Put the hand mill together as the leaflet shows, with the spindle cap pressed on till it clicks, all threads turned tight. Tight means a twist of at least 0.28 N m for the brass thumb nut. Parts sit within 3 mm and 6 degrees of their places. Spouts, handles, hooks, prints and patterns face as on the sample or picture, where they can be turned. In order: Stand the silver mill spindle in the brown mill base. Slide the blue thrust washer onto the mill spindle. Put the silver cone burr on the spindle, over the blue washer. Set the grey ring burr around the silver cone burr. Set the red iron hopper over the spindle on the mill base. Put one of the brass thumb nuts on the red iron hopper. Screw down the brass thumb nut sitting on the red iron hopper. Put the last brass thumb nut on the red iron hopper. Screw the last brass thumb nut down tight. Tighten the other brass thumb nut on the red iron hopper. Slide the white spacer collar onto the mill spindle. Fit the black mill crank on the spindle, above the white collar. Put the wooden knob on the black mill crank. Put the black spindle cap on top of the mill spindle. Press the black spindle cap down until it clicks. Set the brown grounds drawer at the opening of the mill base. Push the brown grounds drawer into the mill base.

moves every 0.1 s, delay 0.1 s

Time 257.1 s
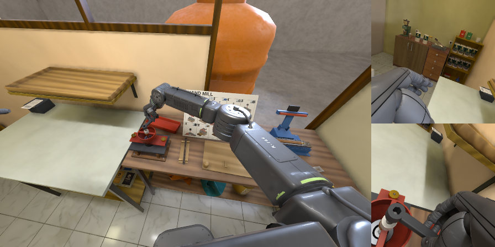C546 R457615371500600493417504556008t511526604i520547605m504547605r492536547l482535543e537567318 L386546301464556575590500544081t513510603i518411604m503411605r489410602l476412586e405492214 E491546

R502506498
R501506498
R501506498
R501506499
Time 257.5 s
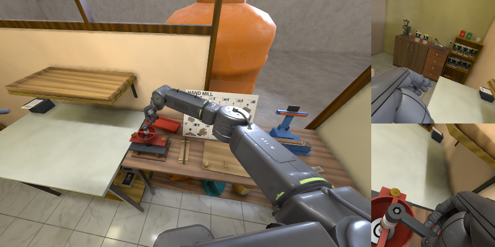C546 R457617371500600493417504556008t511526604i520547605m504547605r492536547l482535543e537569317 L386546301464556575590500544081t513510603i518411604m503411605r489410602l476412586e405492214 E491546

R502506499
R502506499
R502505499
Rt503521492
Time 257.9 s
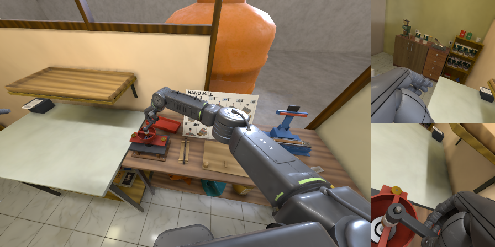C546 R457619371500600493417504556008t511526604i520547605m504547605r492536547l482535543e537569317 L386546301464556575590500544081t513510603i518411604m503411605r489410602l476412586e405492214 E491546

hold
hold
hold
hold
hold
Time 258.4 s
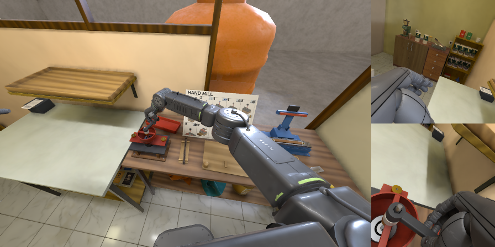C546 R457620371500600493417504556008t512526604i520547605m504547605r492536547l482535543e537570317 L386546301464556575590500544081t513510603i518411604m503411605r489410602l476412586e405492214 E491546

hold
Rt501511497i499495498m500495498
R501498499t499500500i500499500m500499500
Rt500499500i500501500m500501500
Rt500499500i500502500m500502500
Rt500499500i500503500m500502500
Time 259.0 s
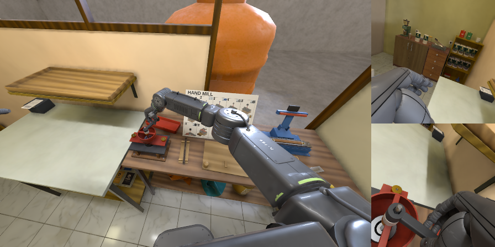C546 R457620371500600493417504556012t511524605i520548605m504548606r492536547l482535543e537570317 L386546301464556575590500544081t513510603i518411604m503411605r489410602l476412586e405492214 E491546

Rt500498500i500503500m500503500
Rt501496500i500506500m500506500r500498502l500499502
Rt501498500i500506500m501506500r500499503
Rt501500500r500498506l501498505
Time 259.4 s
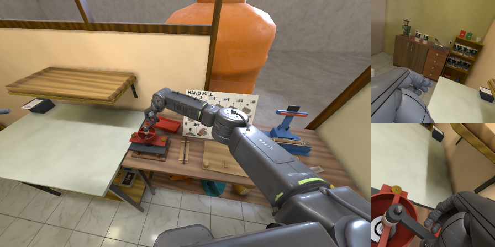C546 R457620371500600493417504556019t512521605i520553605m504553606r492535548l482535544e537570317 L386546301464556575590500544081t513510603i518411604m503411605r489410602l476412586e404492214 E491546

R501498498t501500500i500503500m501503500l500500503
R501493498t500495500i500507500m500507500r500500503l500500503
R503486498500501501500t500490500i500511500m500510500r500500502l500500501
R512479493499504502500r500500502l501499502
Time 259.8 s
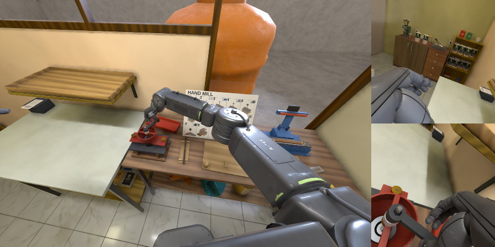C546 R457619371500600493417504556028t512519605i520559605m505560606r492534553l482534548e537569317 L386546301464556575590500544081t513510603i518411604m503411605r489410602l476412586e405492214 E491546

R524478486498507504500
R539490477497512506500l500500501e562501507
R550507470496515507500l500500501
R557521466496517508500
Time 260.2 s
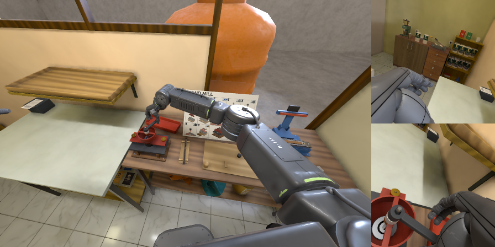C546 R462614368497600492420502561042t512512605i520567605m505566606r492534555l482533549e547568319 L386546301464556575590500544081t513510603i518411604m503411605r489410602l476412586e405492214 E491546

R560528464495518509500
R560530463495519510500
R560531462495519510500
R560531462495519510500
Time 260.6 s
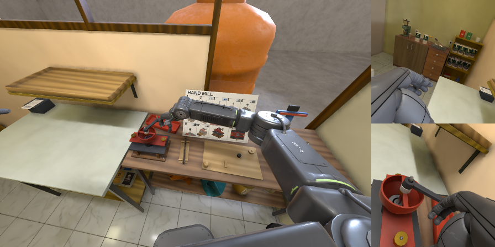C546 R481622357484598490435497576043t512511605i520567605m505566606r492534555l482533550e576576314 L386546301464556575590500544081t513510603i518411604m503411605r489410602l476412586e404493214 E491546

R560531462494519510500
R560531463494520510500
R560532463494520509500
R560531463495520509500e554511451
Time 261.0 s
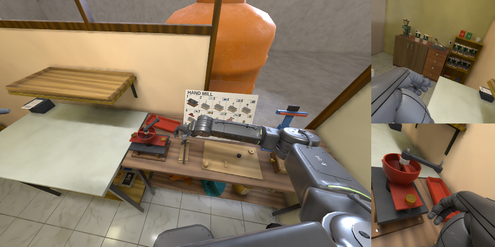C546 R497630347473596489451496587043t512511605i520567605m505566606r492534555l482533550e591582305 L386546301464556575590500544081t513510603i518411604m503411605r489410602l476412586e404493214 E491546

R559531463495519509500e550506449
R559531463495519509500e547501448
R558531463495518509500
R556530465496518509500
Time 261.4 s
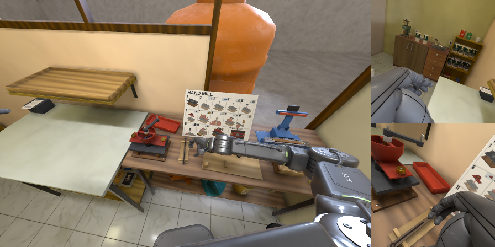C546 R514640336461592492471496595043t512511605i520567605m505566606r492534555l482533550e607585289 L386546302464556575590500544081t513510603i518411604m503411605r489410602l476412586e404493215 E491546

R552527467496516508500
R542522473497513506500
R531516480497509504500
R518509488498506502500
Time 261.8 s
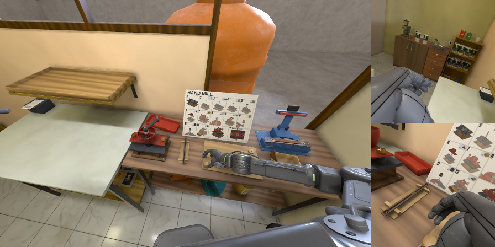C546 R530648327452588496488499599043t512511605i520567605m505566606r492534555l482533550e617584274 L386546302464556575590500544081t513510603i518411604m503411605r489410602l476412586e404493215 E491546

R509504494499503501500
hold
hold
R500500499
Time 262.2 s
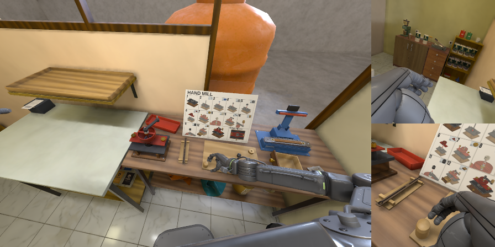C546 R535651324450587496493500600043t512511605i520567605m505566606r492534555l482533550e620582271 L386546302464556575590500544081t513510603i518411604m503411605r489410602l476412586e404492215 E491546

hold
hold
R497501503
R494502507
R490506513
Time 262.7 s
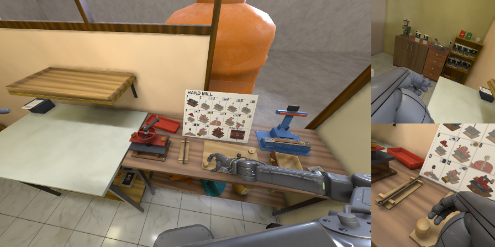C546 R535651324450587497493500600043t512511605i520567605m505566606r492534555l482533550e620583271 L386546302464556575590500544081t513510603i518411604m503411605r489410602l476412586e404492215 E491546

R487510516
R489515514
R492518510
R496518504
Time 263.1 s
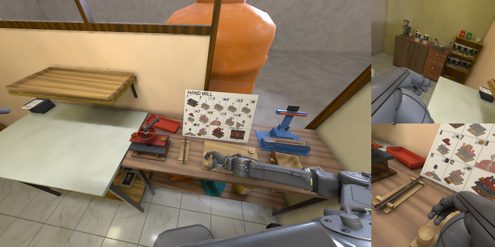C546 R531654329450587496493500600043t512511605i520567605m505566606r492534555l482533550e616587274 L386546302464556575590500544081t513510603i518411604m503411605r489410602l476412586e404492215 E491546

R499516501
R500510499
R500505499
hold
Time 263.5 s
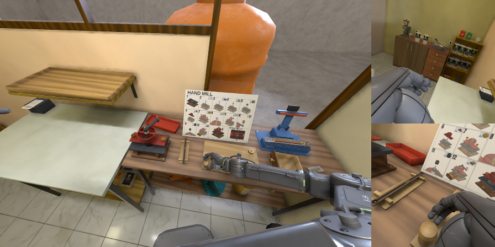C546 R531659330450587497493500600043t512511605i520567605m505566606r492534555l482533550e614591274 L386546302464556575590500544081t513510603i518411604m503411605r489410602l476412586e404493215 E491546

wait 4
R499500499
hold
R499500500
hold
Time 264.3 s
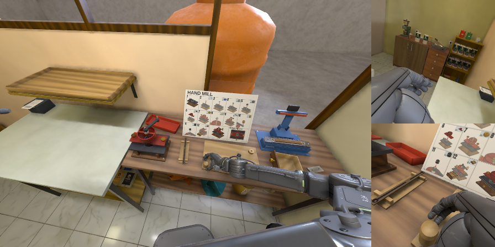C546 R530659330450587497493500600043t512511605i520567605m505566606r492534555l482533550e614591274 L386546302464556575590500544081t513510603i518411604m503411605r489410602l476412586e404492215 E491546

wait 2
R500499499t500503500i500497500m500497500
Rt500505500i500495500m500494500
Rt500505500i500495500
Rt500505500i500495500m500494500
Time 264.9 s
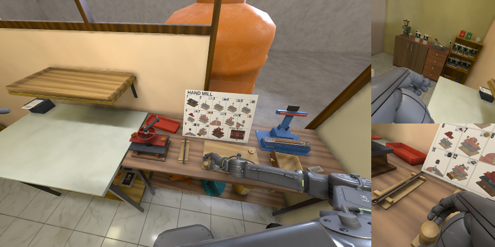C546 R530659330450587497493500600036t512514605i520564605m505562606r492534555l482533550e614591274 L386546302464556575590500544081t513510603i518411604m503411605r489410602l476412586e404492215 E491546

Rt500504500i500495500m500494500
Rt500504500i500495500m500494500
Rt500505500i500495500m500494500
Rt500505500i500495500m500494500
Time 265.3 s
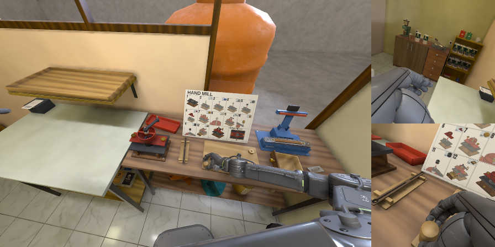C546 R530659330450587497493500600025t512519605i520557605m505555606r492534555l482533550e614591274 L386546302464556575590500544081t513510603i518411604m503411605r489410602l476412586e404492215 E491546

Rt500500499i500495500m500499499
Rt500499500i500495500
Ri500495500
Rt500506499i500500499m500497499
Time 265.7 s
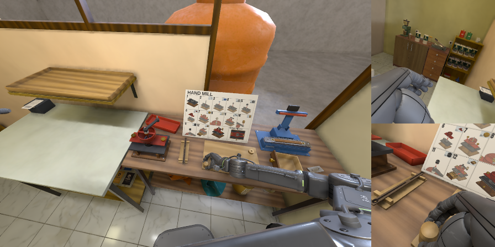C546 R530659330450587497493500600023t512518605i520553606m505555605r492534555l482533550e614591274 L386546302464556575590500544081t513510603i518411604m503411605r489410602l476412586e404492215 E491546

Rt501512498i499499499m500495499r500500498l500500498
hold
Rt501509498i499497499r500500497l501500498
Rm500494498l501500498
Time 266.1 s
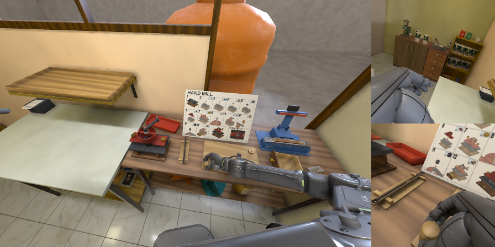C546 R530659330450587497493500600021t513520605i520554605m505555606r492534554l482533548e614591274 L386546302464556575590500544081t513510603i518411604m503411605r489410602l476412586e404492215 E491546

Rr500500498
Rr500500498l500500498
hold
Rr500500498l500500498
hold
R500498499
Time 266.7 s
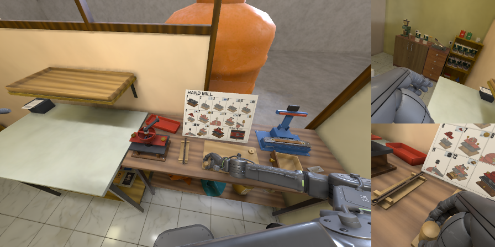C546 R530659330450587497493500600021t513520604i520553605m505554606r492534550l482533545e614591274 L386546302464556575590500544081t513510603i518411604m503411605r489410602l476412586e404492215 E491546

R499493500t499508499r499501499l500501499
R496485502
R486474510500498501500e497491515
R474466519500496501500e490492526
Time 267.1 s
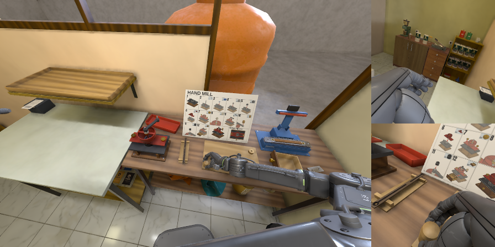C546 R530657330450587497493500600021t512520605i520553605m505554606r491535549l482534544e614590275 L386546302464556575590500544081t513510603i518411604m503411605r489410602l476412586e404492215 E491546

R461462529500494502500e481494536
R453462535500493502500e473497542
R448462539499492502500
R446462539499492502500
